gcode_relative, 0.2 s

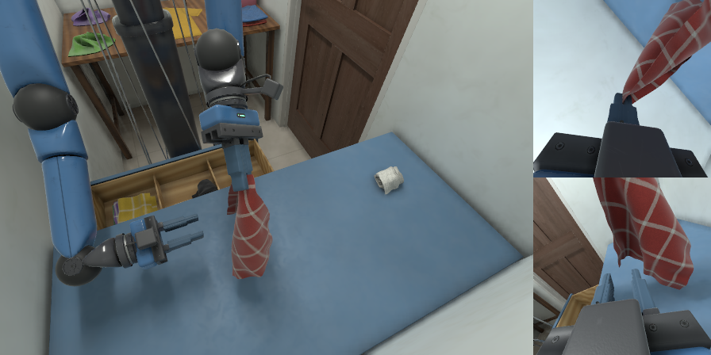R 567 -43 910, -1 100 -9, 96 -1 -26, 30. L 621 59 1091, 81 -14 -57, -23 81 -53, 2. Base. Camera 868 -17 1444, -55 27 -79, 41 91 2

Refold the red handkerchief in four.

T1 G91 G1 X0.4 Y5.6 Z0.3 A1.4 B0.9 C0.5 S29.9
T2 G91 G1 X1.3 Y-0.2 Z0.3 A0.0 B0.1 C-3.0 S0.0
